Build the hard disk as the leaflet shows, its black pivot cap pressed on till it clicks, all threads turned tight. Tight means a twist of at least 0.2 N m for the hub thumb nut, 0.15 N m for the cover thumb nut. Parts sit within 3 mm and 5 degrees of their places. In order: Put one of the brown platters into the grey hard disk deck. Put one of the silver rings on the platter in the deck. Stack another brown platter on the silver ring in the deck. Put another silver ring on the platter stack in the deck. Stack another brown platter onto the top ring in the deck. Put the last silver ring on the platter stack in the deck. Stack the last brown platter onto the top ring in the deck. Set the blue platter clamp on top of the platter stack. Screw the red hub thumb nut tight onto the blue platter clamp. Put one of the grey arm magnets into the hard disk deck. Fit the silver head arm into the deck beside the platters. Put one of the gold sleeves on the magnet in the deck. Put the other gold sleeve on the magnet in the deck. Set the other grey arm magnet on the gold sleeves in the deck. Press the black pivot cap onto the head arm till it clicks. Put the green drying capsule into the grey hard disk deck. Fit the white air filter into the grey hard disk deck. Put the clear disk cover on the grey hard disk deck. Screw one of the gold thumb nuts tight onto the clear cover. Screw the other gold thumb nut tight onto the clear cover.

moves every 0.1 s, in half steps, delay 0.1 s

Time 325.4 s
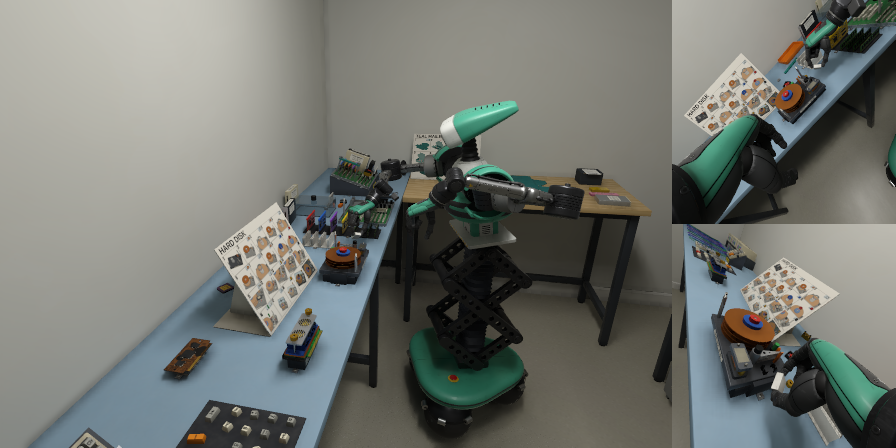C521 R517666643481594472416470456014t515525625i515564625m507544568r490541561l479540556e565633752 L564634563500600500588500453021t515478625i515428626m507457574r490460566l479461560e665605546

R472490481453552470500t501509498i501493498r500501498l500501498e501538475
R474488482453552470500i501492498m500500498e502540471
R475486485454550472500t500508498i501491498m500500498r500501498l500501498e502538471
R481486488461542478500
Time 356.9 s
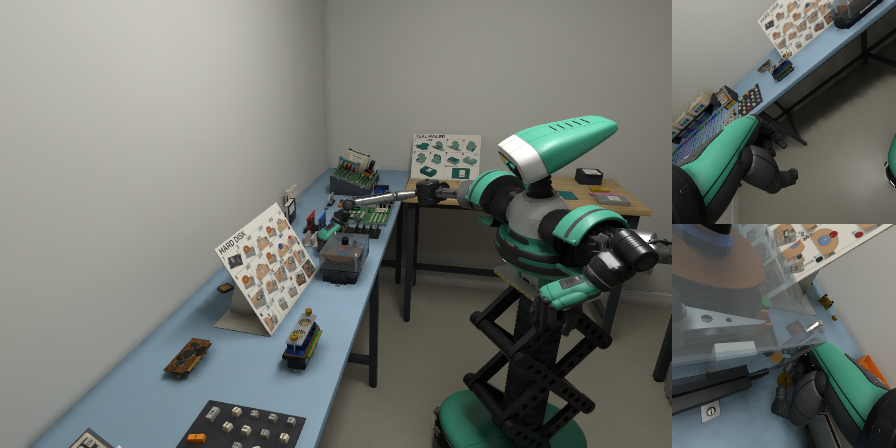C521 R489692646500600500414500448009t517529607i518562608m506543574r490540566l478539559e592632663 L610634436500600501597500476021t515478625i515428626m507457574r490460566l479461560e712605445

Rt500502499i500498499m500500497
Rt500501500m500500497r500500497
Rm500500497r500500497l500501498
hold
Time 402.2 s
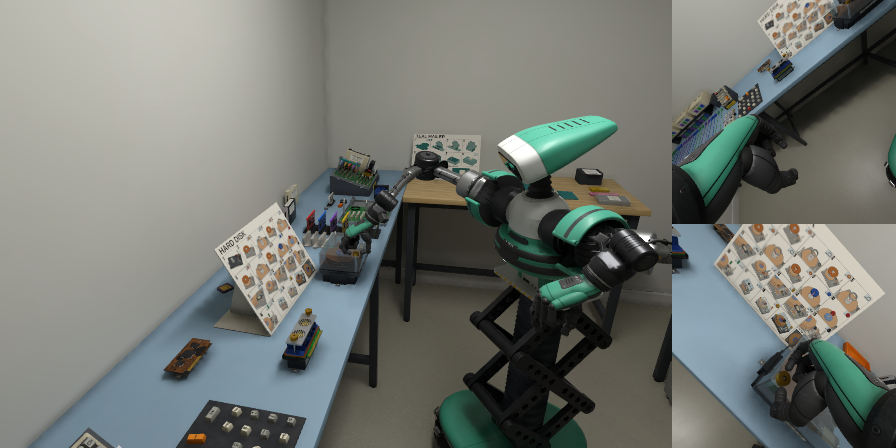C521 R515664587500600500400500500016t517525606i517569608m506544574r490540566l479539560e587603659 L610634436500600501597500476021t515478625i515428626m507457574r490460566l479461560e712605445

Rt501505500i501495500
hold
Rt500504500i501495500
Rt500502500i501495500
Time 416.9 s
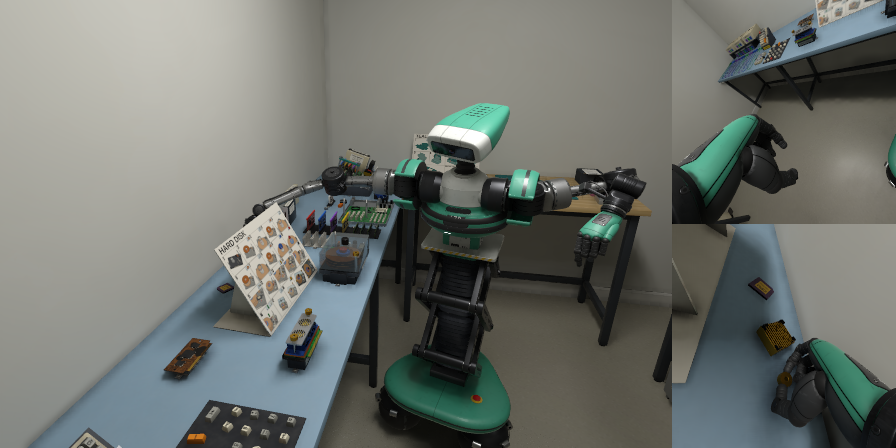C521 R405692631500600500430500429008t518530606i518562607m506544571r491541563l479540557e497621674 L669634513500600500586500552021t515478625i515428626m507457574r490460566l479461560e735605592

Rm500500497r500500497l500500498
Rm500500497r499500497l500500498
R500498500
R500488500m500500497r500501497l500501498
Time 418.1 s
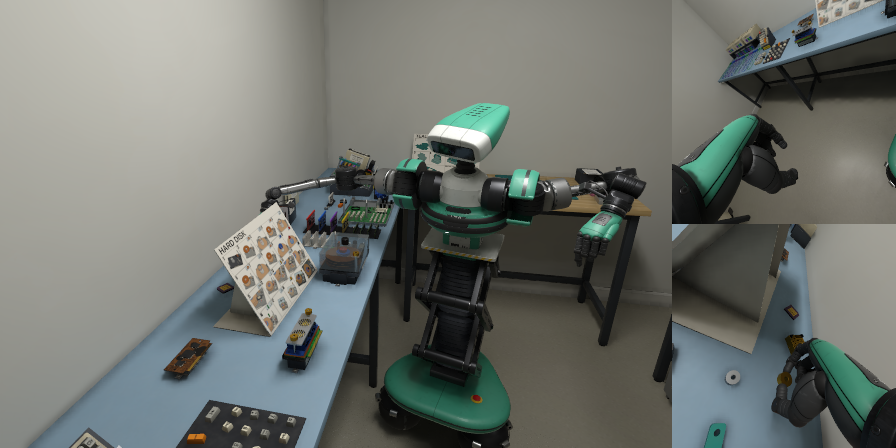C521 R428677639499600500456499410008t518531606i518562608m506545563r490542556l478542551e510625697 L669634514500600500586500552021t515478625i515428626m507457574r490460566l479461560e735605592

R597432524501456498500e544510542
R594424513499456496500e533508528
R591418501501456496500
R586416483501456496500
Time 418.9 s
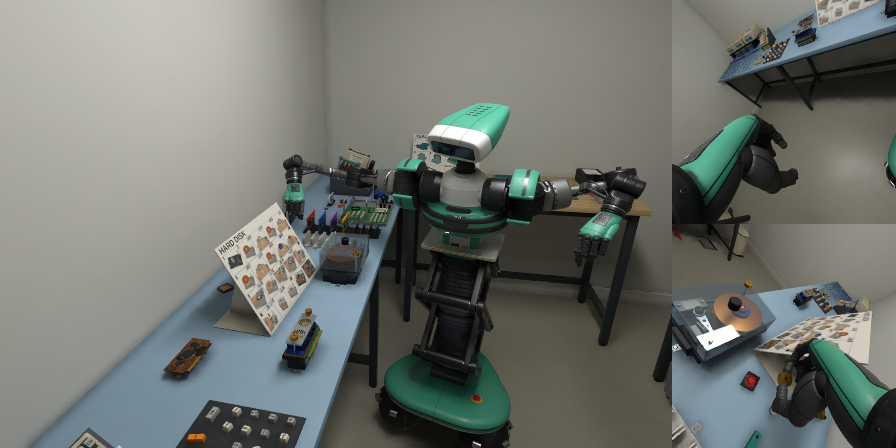C521 R465646635499600500517500402008t517531606i518562608m506545563r490542556l478542551e520627706 L669634514500600500586500552021t515478625i515428626m507457574r490460566l479461560e735605592

R559466398501456498500
R540484391499462498500
R518498393499470498500
R496508413501484498500
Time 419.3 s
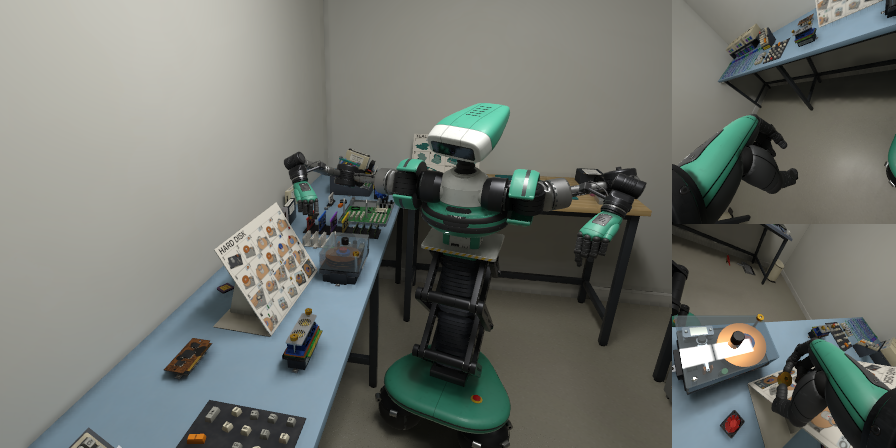C521 R476640613500600500546500411008t517531606i518562608m506545563r490542556l478542551e510622697 L669634513500600500586500552021t515478625i515428626m507457574r490460566l479461560e735605592

R482512441
R485508473
hold
hold
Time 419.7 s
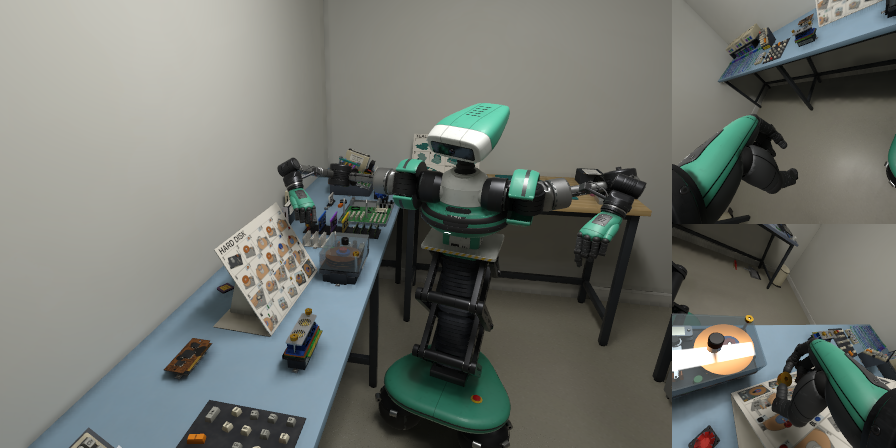C521 R473642602500600501550500413008t517531606i518562608m506545563r490542556l478542551e503618686 L669634513500600500586500552021t515478625i515428626m507457574r490460566l479461560e735605592

hold
B501501499
B505505490
R501500498 B512512473
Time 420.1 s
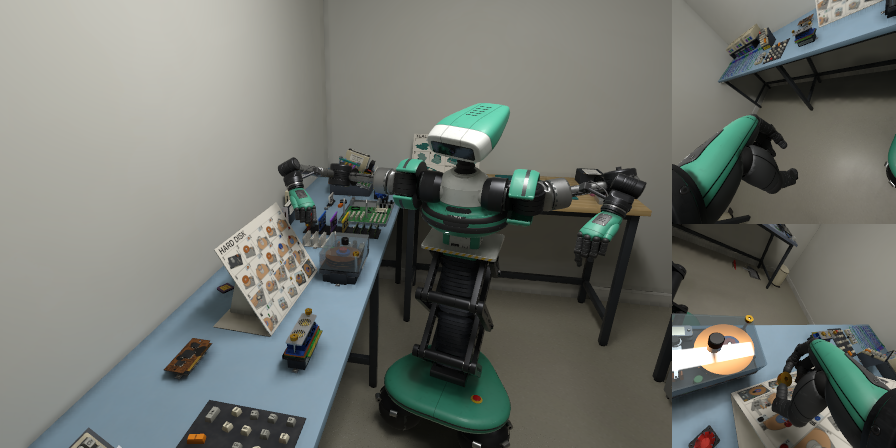C521 R473642603500600500549500413008t517531606i518562608m506545563r490542556l478542551e503619687 L669634513500600500586500551021t515478625i515428626m507457574r490460566l479461560e735605591

B520518455
B526523444
B528525439
B527524442
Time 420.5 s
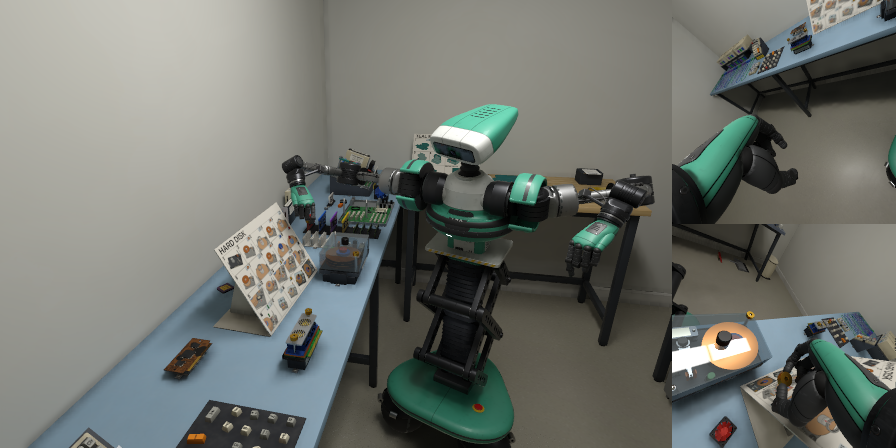C521 R473642611500600500537500407008t517531606i518562608m506545563r490542556l478542551e512619690 L655634496500600500592500539021t515478625i515428626m507457574r490460566l479461560e732605568

B522520451
B515513467
B507506484
B504506487
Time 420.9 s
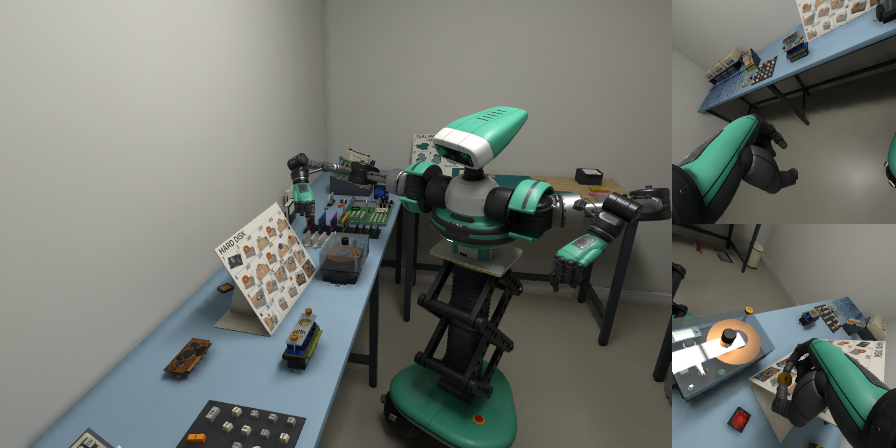C521 R473642618500600500525500403008t517531606i518562608m506545563r490542556l478542551e524619693 L639635480500600501596500527021t515478625i515428626m507457574r490460566l479461560e724605540

B507514474
B514524455
B519531443
B521533439
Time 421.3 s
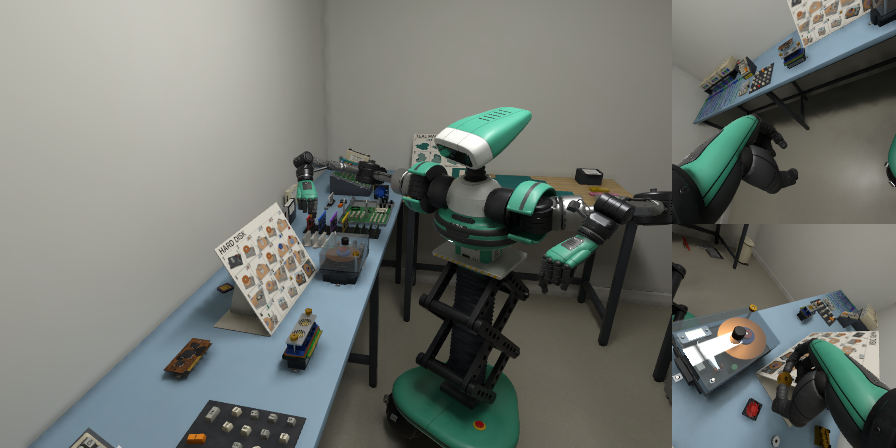C521 R477642627500600499515499401008t517531606i518562608m506545563r490542556l478542551e532618694 L628634474500600500598500518021t515478625i515428626m507457574r490460566l479461560e719605526

B520531443
B516525453
B510516468
B504507484
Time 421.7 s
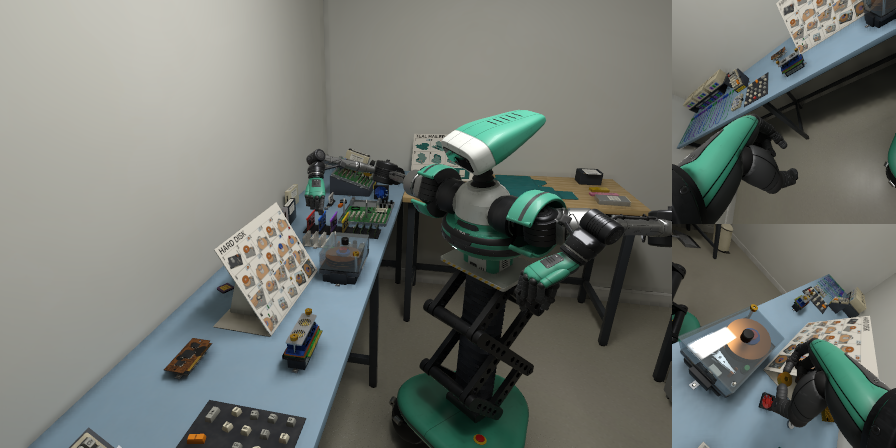C521 R484642633500600500500500400008t517531606i518562608m506545563r490542556l478542551e550619693 L610635459500600501600500502021t515478625i515428626m507457574r490460566l479461560e707605496

B502507486
B504516473
B508527455
B511535443
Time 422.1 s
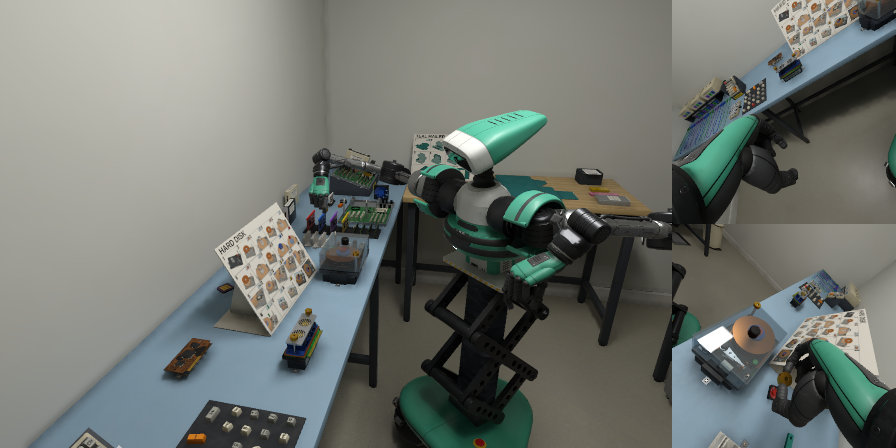C521 R488642640500600499493499400008t517531606i518562608m506545563r490542556l478542551e558618693 L602633458500600500600500495021t515478625i515428626m507457574r490460566l479461560e702605487

B512537439
R499498496 B511534442
B508527452
B505518468
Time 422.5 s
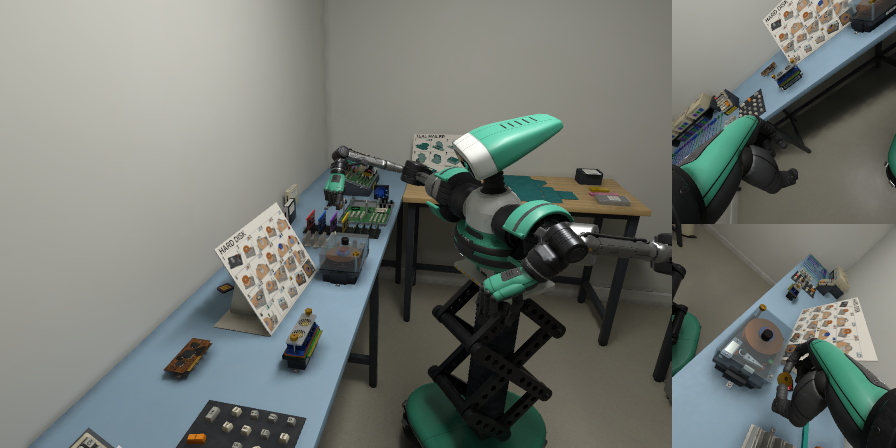C521 R503641645500600500476500403008t517531606i518562608m506545563r490542556l478542551e580619688 L583635446500600501598500478021t515478625i515428626m507457574r490460566l479461560e686605460

hold
hold
hold
hold
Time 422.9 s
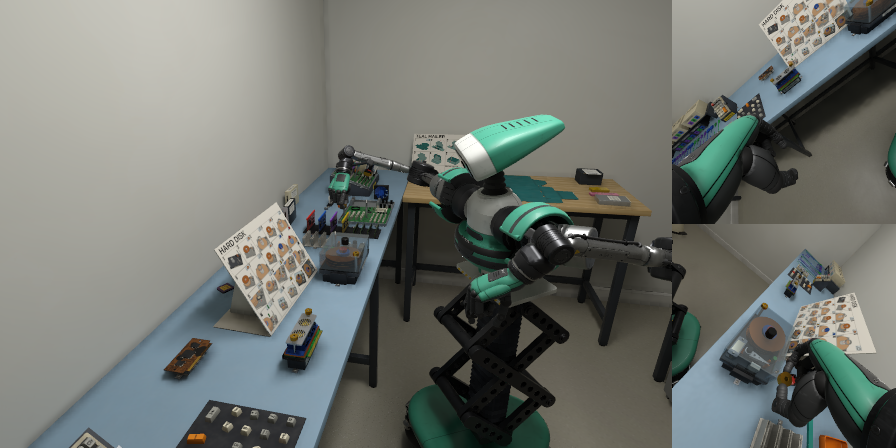C521 R506642648500600500472500404008t517531606i518562608m506545563r490542556l478542551e587619686 L578634446500600501597500474021t515478625i515428626m507457574r490460566l479461560e680605452

hold
hold
hold
hold
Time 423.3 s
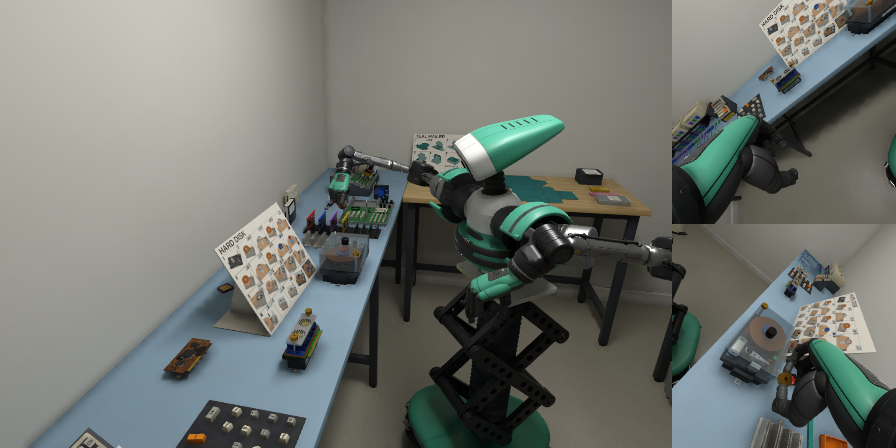C521 R506642648500600500472500404008t517531606i518562608m506545563r490542556l478542551e587619686 L578634445500600501597500475021t515478625i515428626m507457574r490460566l479461560e680605453

R498502499500498500500
R486512483500484500500
R470526466500468500500
R453542447500450500500
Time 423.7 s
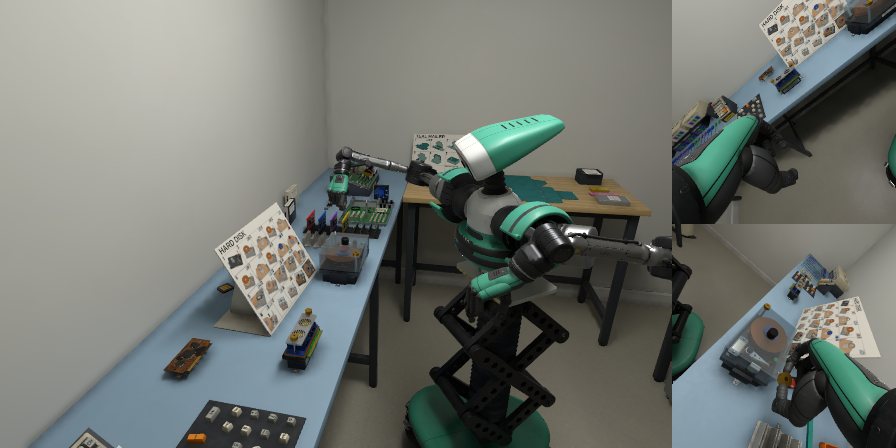C521 R504643646500600500480500402008t517531606i518562608m506545563r490542556l478542551e585618685 L579634446500600500597500475021t515478625i515428626m507457574r490460566l479461560e680605453

R445552438500438500500
R456556450500442500500
R475550470498454501500
R491534489499474502500
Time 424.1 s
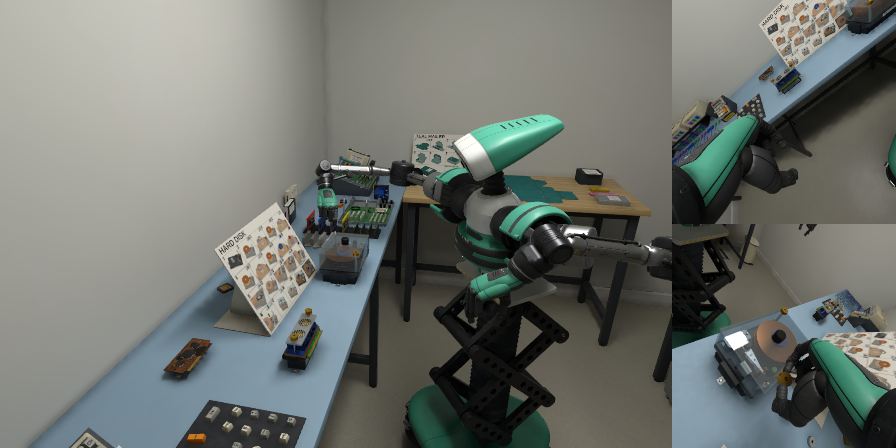C521 R494654635501600500520500402008t517531606i518562608m506545563r490542556l478542551e567616677 L578635445500600501597500475021t515478625i515428626m507457574r490460566l479461560e680605453

R499518498t500502499r499501500
R502506501
hold
hold
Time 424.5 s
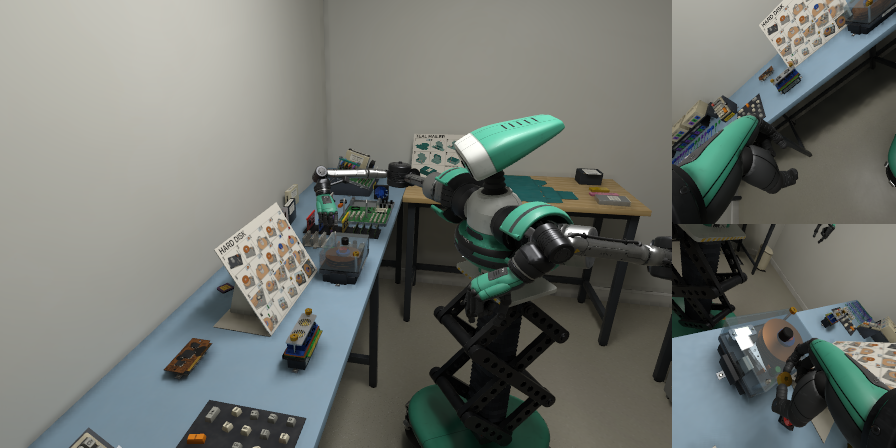C521 R493658634500600500528500404008t518531606i518562608m506545563r490543556l478542551e563616675 L578634446500600500597500475021t515478625i515428626m507457574r490460566l479461560e680605453

hold
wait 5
R501498502
hold
hold
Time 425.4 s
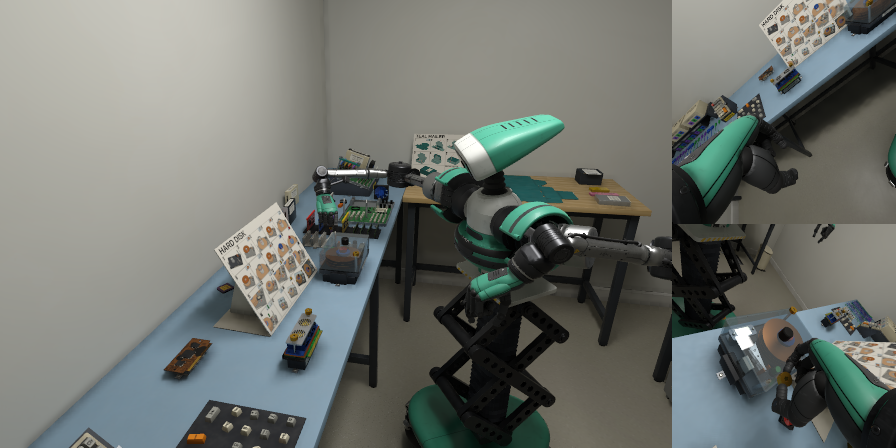C521 R493658634500600500527500404008t518531606i518562608m506545563r490543556l478542551e563616675 L578634446500600501597500474021t515478625i515428626m507457574r490460566l479461560e680605453

R500500500
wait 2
R504502501
R505506504
R505508504
R505508504
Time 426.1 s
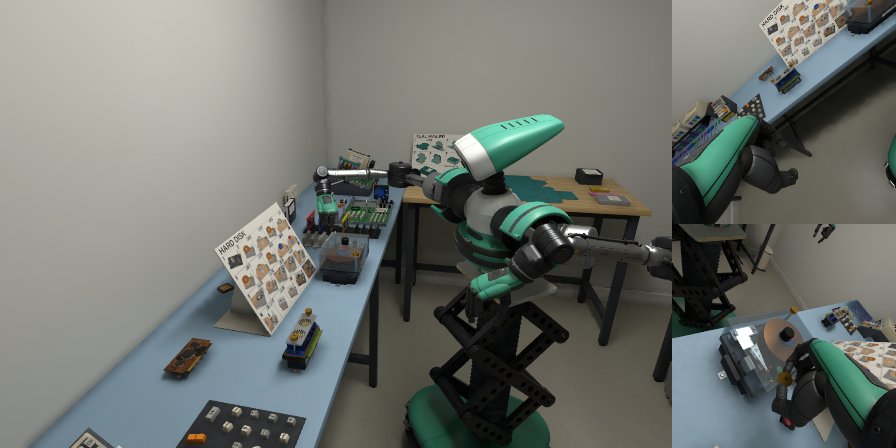C521 R494659635500600500527500404008t518531606i518562608m506545563r490543556l478542551e564617675 L578634446500600501597500475021t515478625i515428626m507457574r490460566l479461560e680605453

R507508504
R508508502
R506508502
R505508504
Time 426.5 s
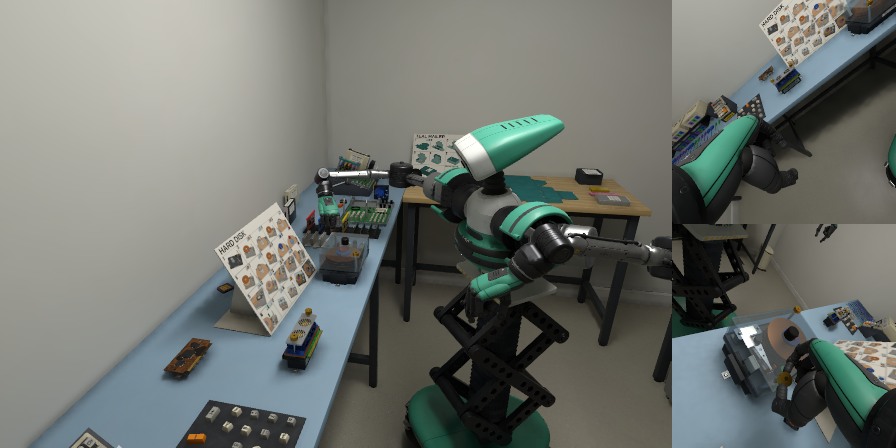C521 R495661635500600500528500404008t518531606i518562608m506545563r490543556l478542551e565617676 L578634446500600501597500475021t515478625i515428626m507457574r490460566l479461560e680605453

R503506503498500501500
R503506503
R502504501500500500500
R500504500
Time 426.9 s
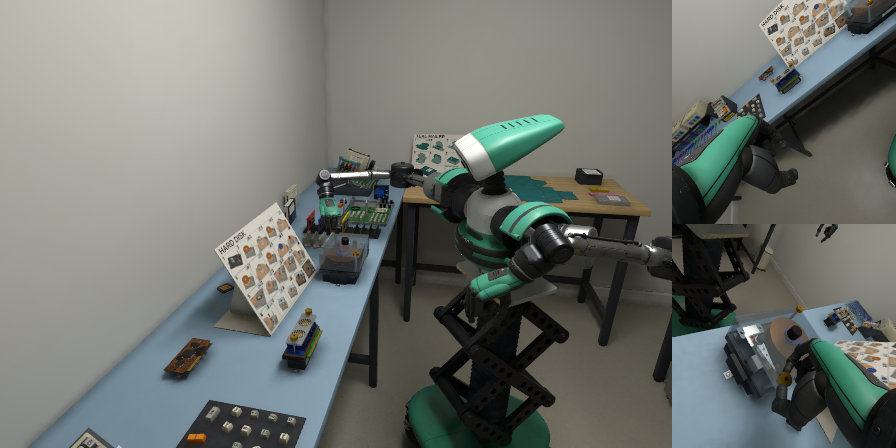C521 R496662636499600499527499404008t518531606i518562608m506545563r490543556l478542551e566618677 L578634446500600501597500475021t515478625i515428626m507457574r490460566l479461560e680605453

R501506498
R500508500
R500508500
R500498500
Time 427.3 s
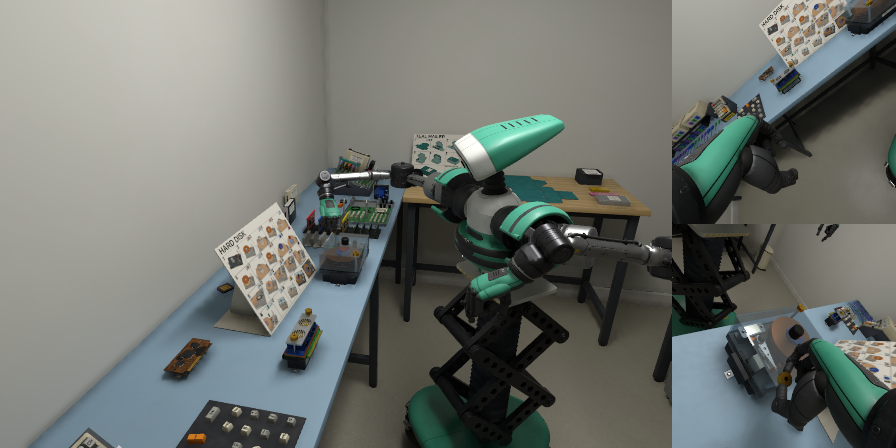C521 R496663636499600499527499404008t518530606i518562607m506545563r490543556l478542551e566618677 L578634446500600501597500474021t515478625i515428626m507457574r490460566l479461560e680605453

hold
hold
hold
hold
hold
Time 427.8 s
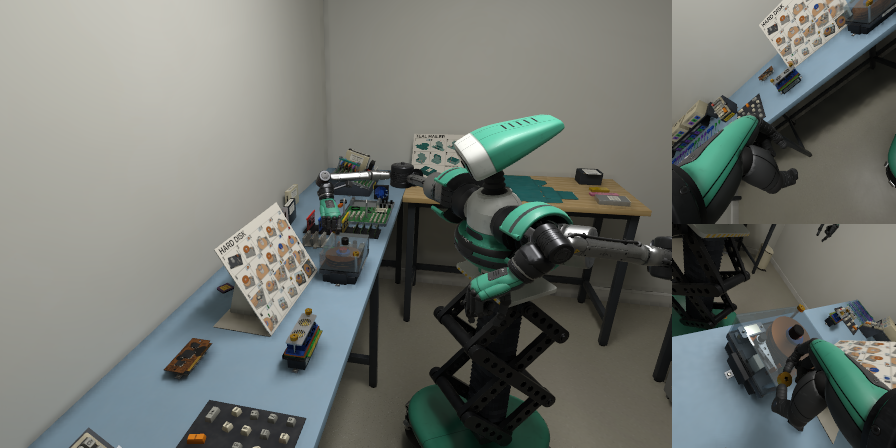C521 R496663636499600499527499404008t518530607i518562607m506545563r490543556l478542551e566618677 L578634446500600501597500475021t515478625i515428626m507457574r490460566l479461560e680605453

R500500500500548500500
R499500502500596500500
R501500502500616500500
R501500502499616502500
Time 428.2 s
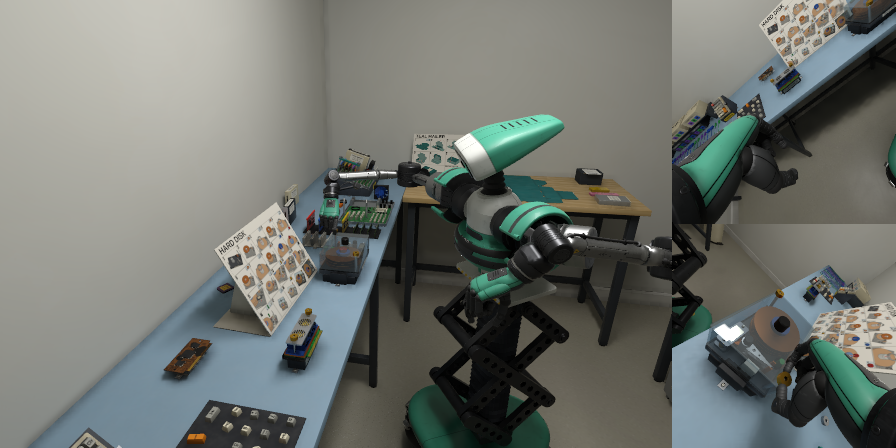C521 R496663636499600500483500401008t517530607i518562607m506545563r490543556l478542551e575618681 L578634446500600501597500474021t515478625i515428626m507457574r490460566l479461560e680605453

R502498501499610502500
R502498501499604502500
R500498500499600502500e537500509
R502498501499598502500
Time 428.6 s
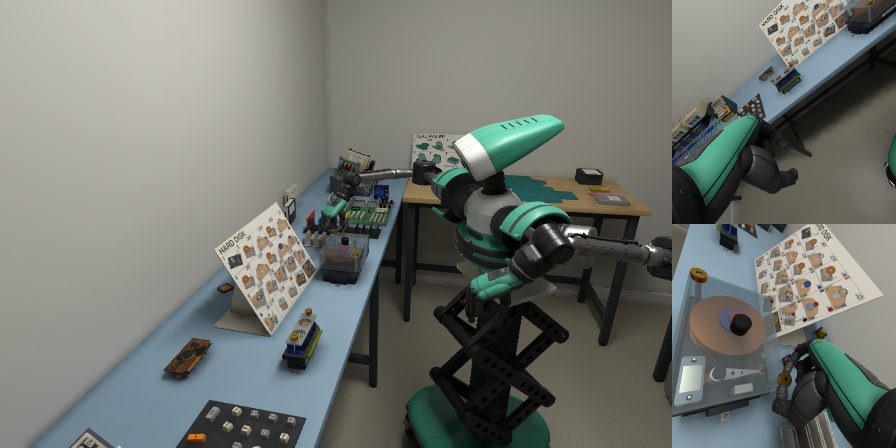C521 R496663637499600501418500443008t517530607i518562607m506545563r490543556l478542551e591618687 L578634446500600501597500475021t515478625i515428626m507457574r490460566l479461560e680605453

R502498499500598500500
R502500499500602500500
R501500498502608501500
R501498498502612501500
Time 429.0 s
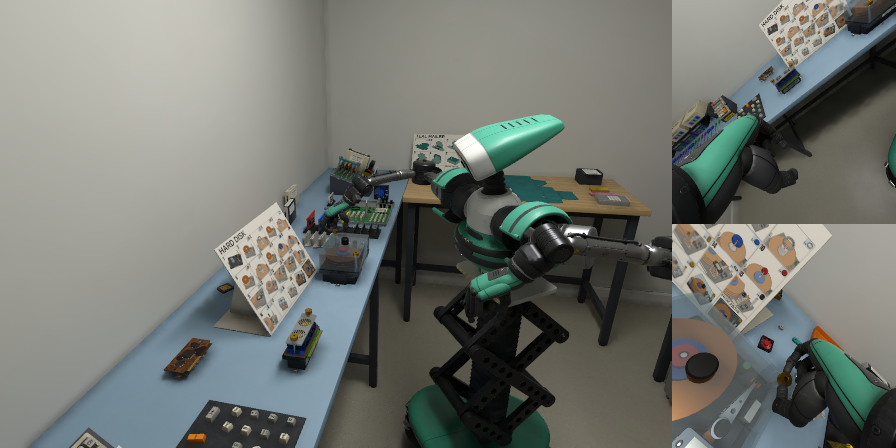C521 R497663637500600500401500514008t517531607i518563608m506545563r490543556l478542551e590618686 L578634446500600500597500474021t515478625i515428626m507457574r490460566l479461560e680605453

R501498498502616501500
R501500498502620499500t502503498
R501498498502614499500e399498448
R501498498502588499500
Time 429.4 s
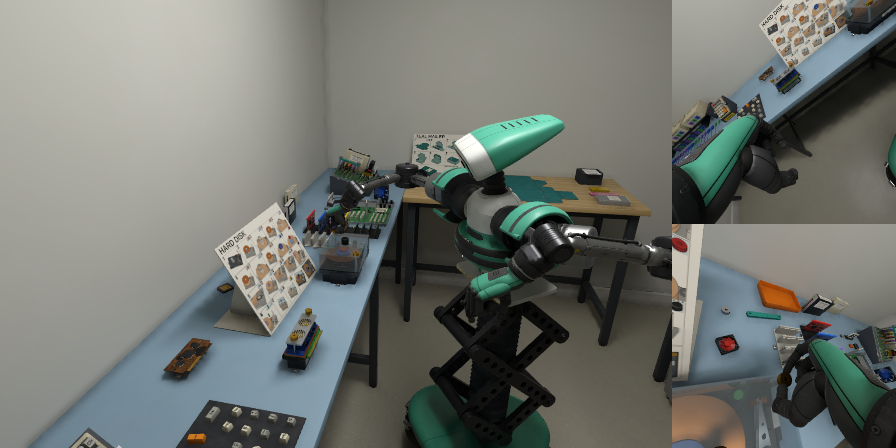C521 R497663637500600500445500584008t517531606i518563607m506545563r490543556l478542551e572619680 L578634446500600500597500475021t515478625i515428626m507457574r490460566l479461560e680605453

R501498498502562499500e451484467
R501500498501548498500e464466473
R501500498501544498500e470452475
R501498498501544498500e472454473
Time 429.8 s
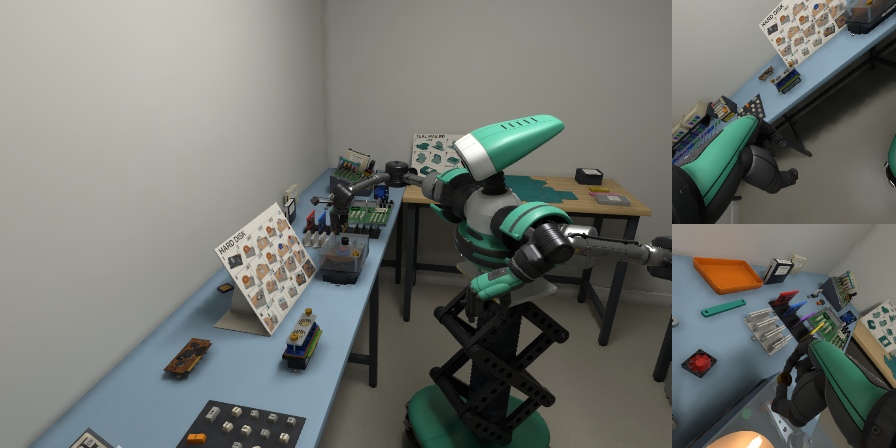C521 R497663636500600500487500599008t518531606i518563607m506545563r490543556l478542551e560615673 L578634446500600500597500474021t515478625i515428626m507457574r490460566l479461560e680605453

R501500498501562498500e466448461 Le500498500
R501500498501592498500e459442447
R499498498502582499500e466456453
R499498498502542499500
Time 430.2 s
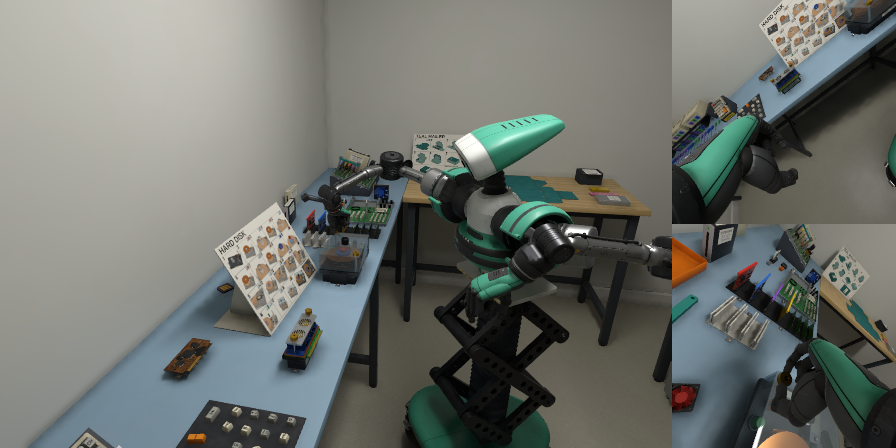C521 R497663636501600500539500592008t519531606i518563607m506545563r490543556l478542551e553604665 L578634446500600500597500475021t515478625i515428626m507457574r490460566l479461560e680605453

hold
R500498500
Rt500502499
R500498500500498500500t500501499i500497499
R500500500499498502500t500500499i500501500
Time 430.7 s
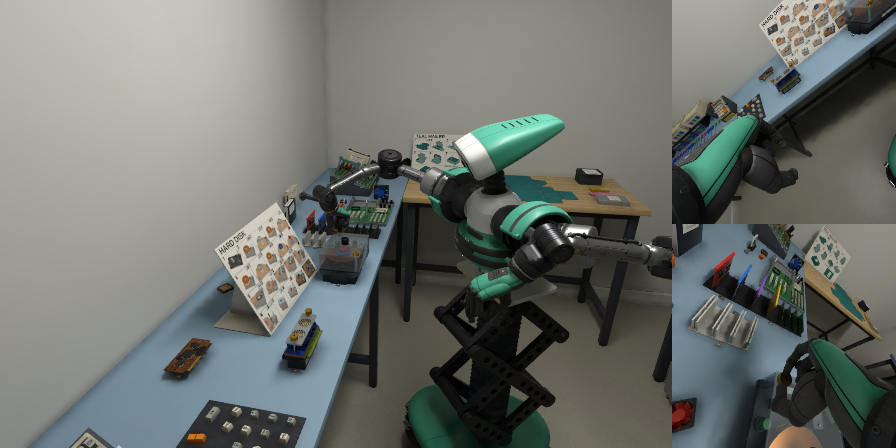C521 R497663636501600500548499588008t518531606i518563607m506545563r490543556l478542551e551602662 L578634446500600500597500475021t515478625i515428626m507457574r490460566l479461560e680605453

R500500500499468502500t500499500
R500500500500424500500t500498500i500502500
R499500502500394500500t500497501i500502500e550506550
R501500502500384500500t500496500i500503500
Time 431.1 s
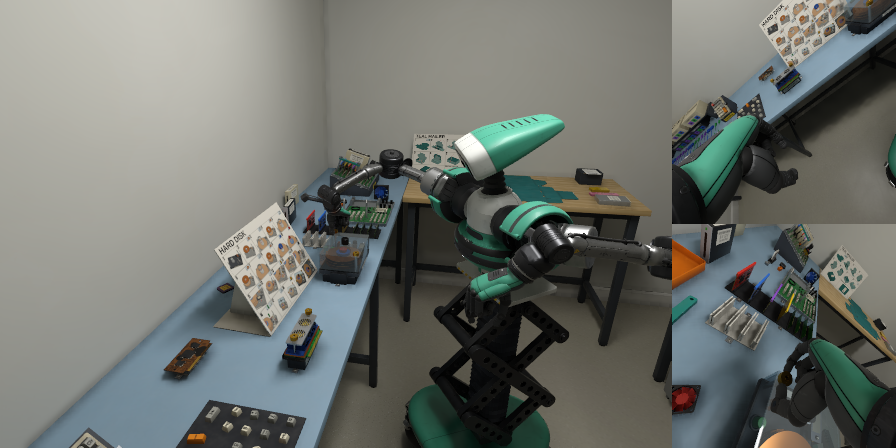C521 R497664636500600500523500597010t518530606i518565608m506545563r490543556l478542551e554603665 L578634446500600501597500475021t515478625i515428626m507457574r490460566l479461560e680605453

R502500501498382499500i500503500m500500502r500499501l500499501
R500500500498384499500t499498500i499502500m500499506r500500503l500500503
R498498501499384502500m500498507r500498506l500499504
R499498502499382502500m500499507r500499503l501498506
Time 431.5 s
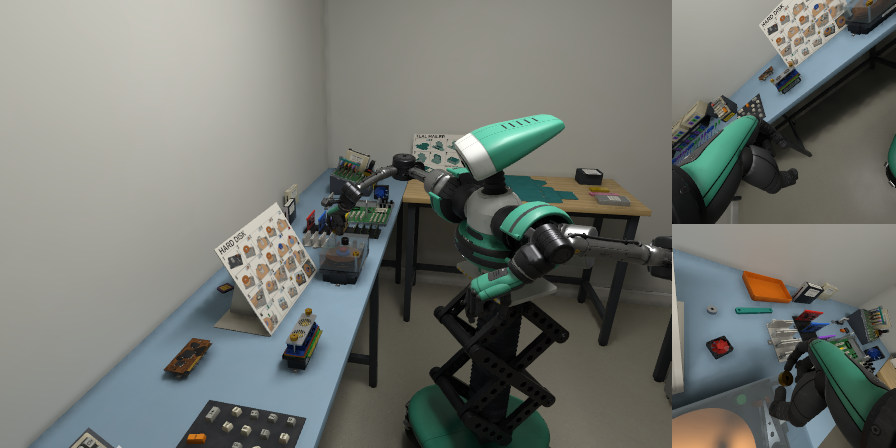C521 R497664636501600499441501581015t518526606i518568608m506544565r490542557l478541552e570611679 L578634446500600501597500474021t515478625i515428626m507457574r490460566l479461560e680605453

R499500502499384502500m500500506r501497504
R499500502499388502500r501498503l500499502
R499500504500390500500r500499503l500500502e553524511
R497500503500394500500m500500501r500500502
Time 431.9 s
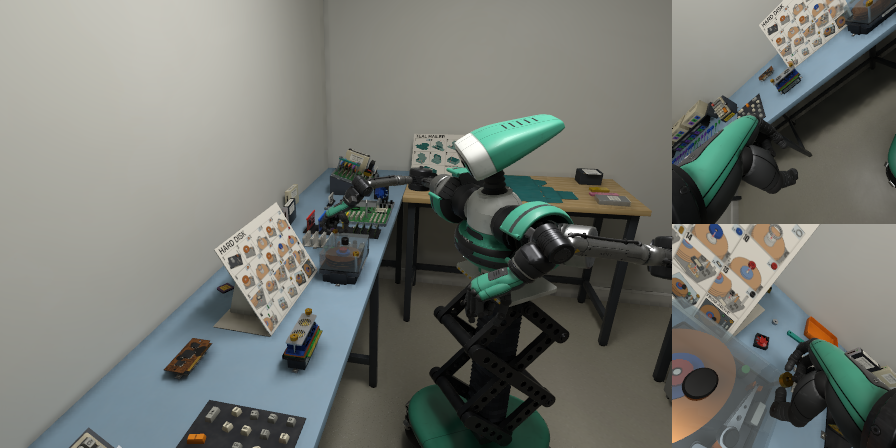C521 R497664636501600500400501508015t518526606i517568608m506543573r490540563l478539558e588626686 L578634446500600501597500475021t515478625i515428626m507457574r490460566l479461560e680605453

R498500501498398499500r500501502
R498500501496398499500
R498500501498394499500l501499501
R498500499498388499500
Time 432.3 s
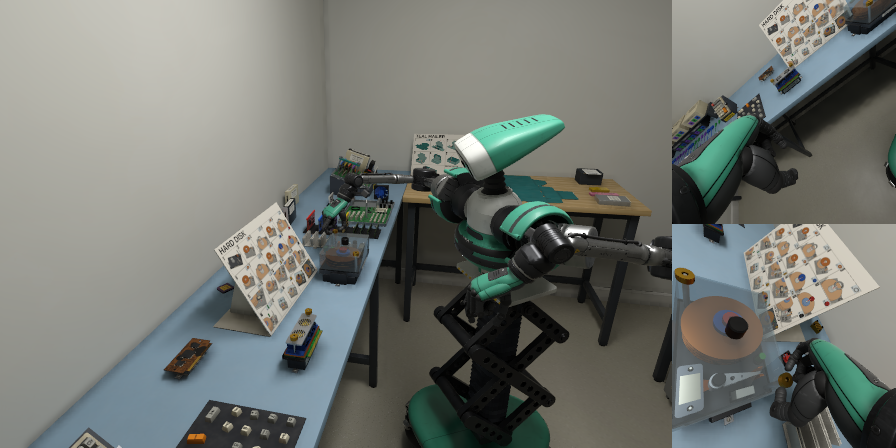C521 R496664636501600501423501436015t518526606i517568608m506543574r490540565l478540559e590625686 L578634446500600501597500475021t515478625i515428626m507457574r490460566l479461560e680605453

R499500498498384499500
R499500498498382499500
R499500498500382500500e402450451
R501500498500382500500
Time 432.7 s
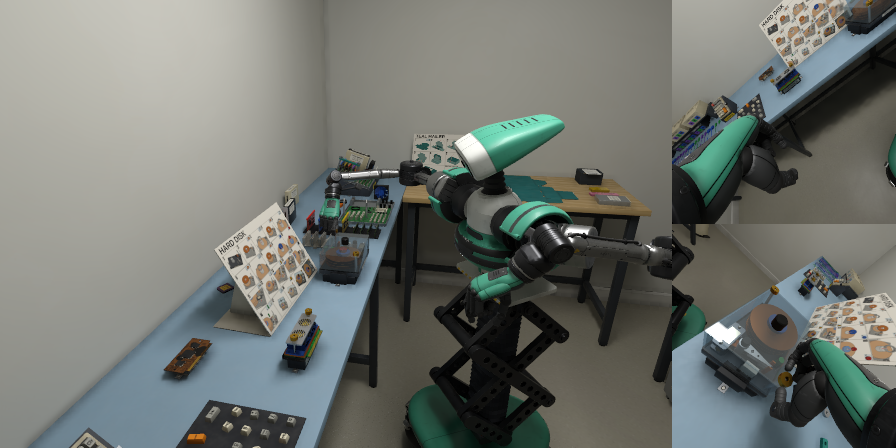C521 R496664636500600500496500400015t518526606i517568608m506543574r490540566l479539560e574616681 L578634446500600500597500475021t515478625i515428626m507457574r490460566l479461560e680605453

R501498498501390498500e415462436
R501500498501430498500 Le498504499
hold
R503502503502496499500
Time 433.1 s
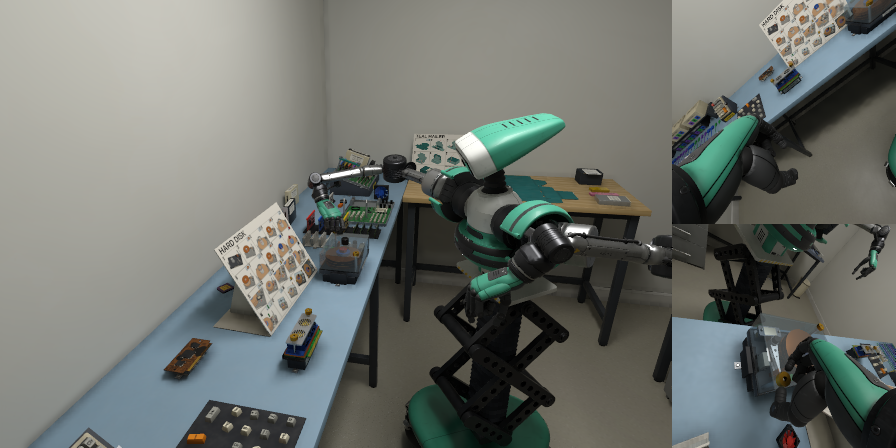C521 R496663635499600499564500423015t517526606i517568608m506543574r490540566l479539560e557609670 L578634445500600500597500475021t515478625i515428626m507457574r490460566l479461560e681605453

hold
hold
hold
R500500500500500500500
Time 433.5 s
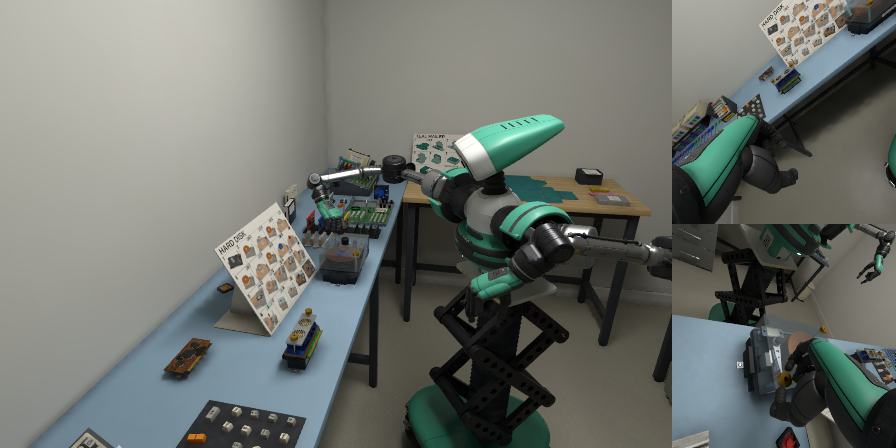C521 R496663636500600500565500424015t517526606i517568608m506543574r490540566l479539560e557609670 L578634446500600500597500475021t515478625i515428626m507457574r490460566l479461560e680605453

hold
Rt500503500i500497500
R500500500t500505500i500495500
hold
Ri501495500
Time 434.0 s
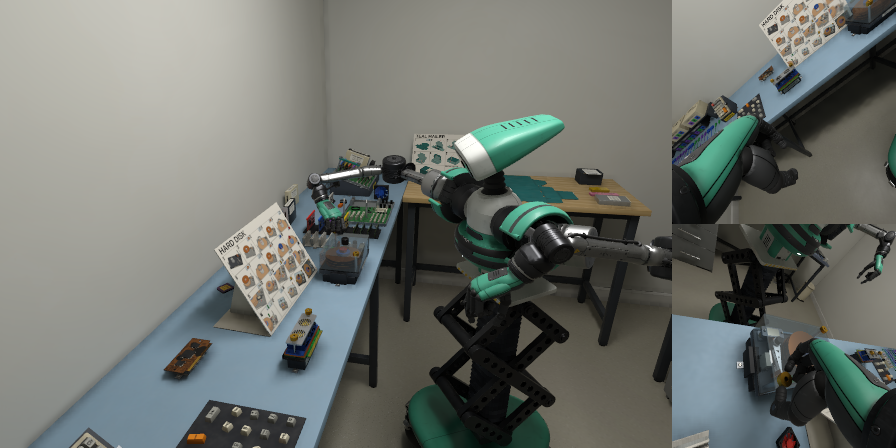C521 R496664636500600500565500424012t518528606i517566608m506543574r490540566l479539560e557609670 L578634446500600501597500475021t515478625i515428626m507457574r490460566l479461560e680605453

Rt500497500i501495500
Ri500497500
Rt500501499i500498499l500500499
Rt500505498i500496497m500500497r500500497l500500498
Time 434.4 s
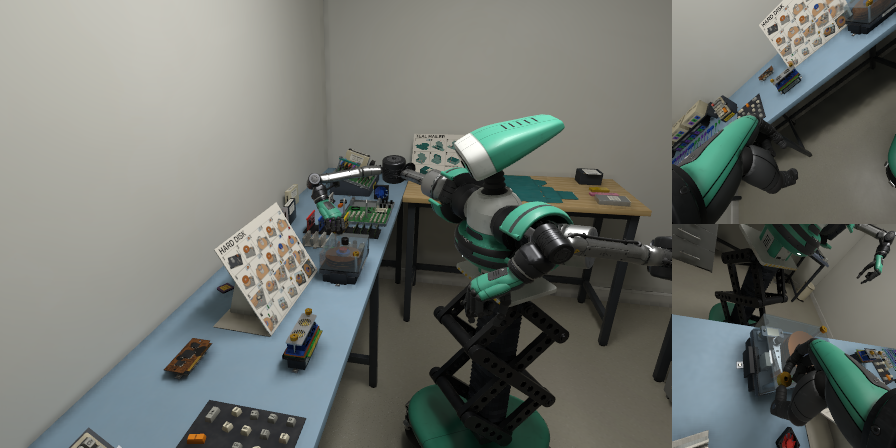C521 R496664635500600500565500424010t518527606i518562608m506543574r490540566l479539560e557609669 L578634446500600501597500475021t515478625i515428626m507457574r490460566l479461560e680605453

R499500502500508500500t500507497i501494496l501500497e505496506
R499500502500548500500t500506498m500500497
R499500502500592500500t500506498i501493497m500500497r500500497l501501497
R501498504499614502500m500500497
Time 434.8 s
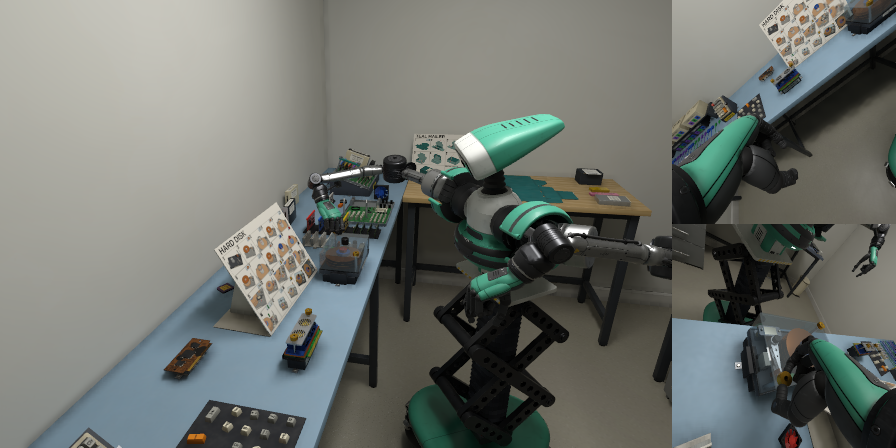C521 R496664636500600501553500416007t517530606i518561607m506543571r491540563l479539557e560609672 L578634445500600501597500475021t515478625i515428626m507457574r490460566l479461560e681605453

R501498504499618502500t501506498m500500497r499500497l500500498
R499498502499618502500m500500497r499500497l500500498
R500498500499616502500e589552532
R502498501499610502500m500500497r500501497l500501498
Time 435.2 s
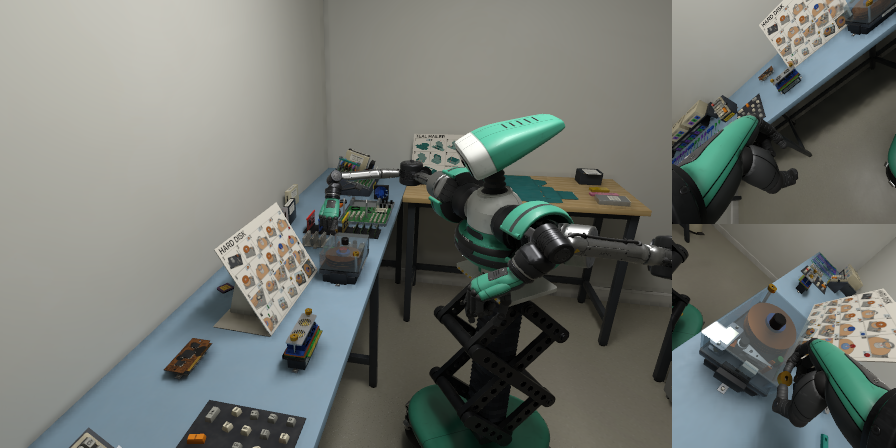C521 R496664636500600501472501404007t517531606i518562608m506543567r490540560l479539555e579618683 L578634446500600501597500475021t515478625i515428626m507457574r490460566l479461560e680605453

R502498501499606502500
R502498499499604502500
R502498499499602502500m500501498r500501499l500501499e516508501
R502498499499604502500
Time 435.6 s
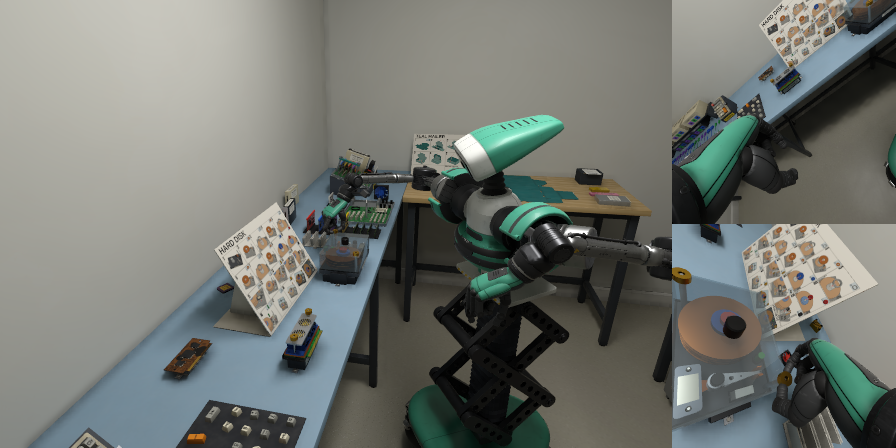C521 R496664637501600500412501453007t517531606i518562608m506543564r490541557l479540552e592624686 L578634446500600500597500474021t515478625i515428626m507457574r490460566l479461560e680606453

R501498498502608501500
R501498498502612501500m500501499r500501499l500501499
R501498496502616501500
R501498496502618501500
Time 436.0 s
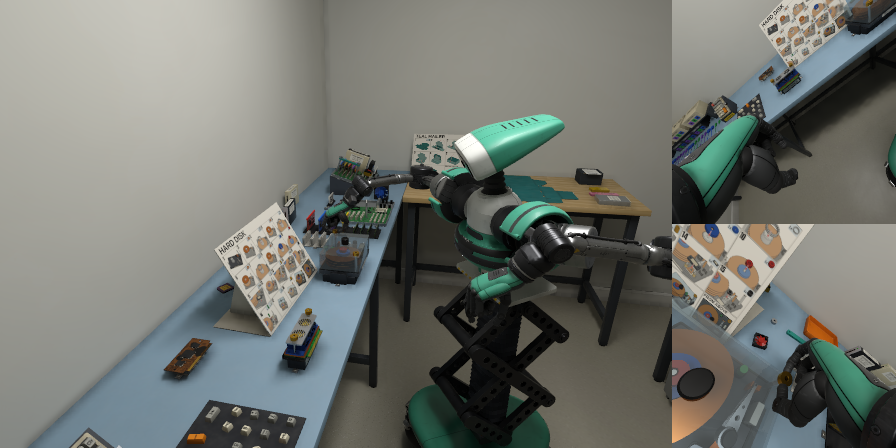C521 R497664637501600499405501530007t517531606i518562608m506545563r490542557l478541552e586622685 L578634446500600500597500475021t515478625i515428626m507457574r490460566l479461560e680605453

R501498498502618499500e393452452
R501498498502618499500e396450441
R501498498503618497500
R499498498503618497500e421462434 Le500502500
